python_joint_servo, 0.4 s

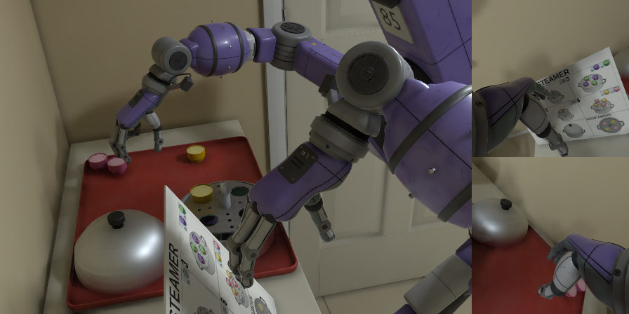R joints 3 103 43 89 98 -60 5, 558 -463 110, 0 0 -100, 100 6 0, 57, tips 15 11 125, 24 82 125, 6 83 125, -10 40 66. L joints 155 44 -73 105 85 -102 60, 520 143 275, 0 0 -100, -100 0 0, 96, tips 15 12 123, 21 -106 124, 4 -106 125, -13 -107 122. Torso joints 238. Base. Camera 738 577 693, -31 -80 -51, -91 40 -7
right.servo_j([0.045, 1.793, 0.742, 1.548, 1.704, -1.050, 0.085])
right.gripper.move(0.057)
right.move_thumb(0.015, 0.011, 0.125)
right.move_index(0.024, 0.082, 0.125)
right.move_middle(0.006, 0.083, 0.125)
right.move_ring(-0.010, 0.040, 0.066)
left.servo_j([2.698, 0.760, -1.272, 1.828, 1.491, -1.773, 1.042])
left.gripper.move(0.096)
left.move_thumb(0.015, 0.012, 0.123)
left.move_index(0.021, -0.106, 0.124)
left.move_middle(0.004, -0.106, 0.125)
left.move_ring(-0.013, -0.107, 0.122)
torso.move(0.238)
base.move(0.000, 0.000, 0.000)

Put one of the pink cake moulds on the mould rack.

right.servo_j([-0.245, 1.932, 0.824, 1.042, 2.052, -0.985, -0.398])
right.move_thumb(0.015, 0.010, 0.125)
right.move_ring(-0.010, 0.040, 0.065)
left.servo_j([2.700, 0.759, -1.272, 1.826, 1.492, -1.774, 1.040])
left.move_index(0.021, -0.107, 0.123)
torso.move(0.237)
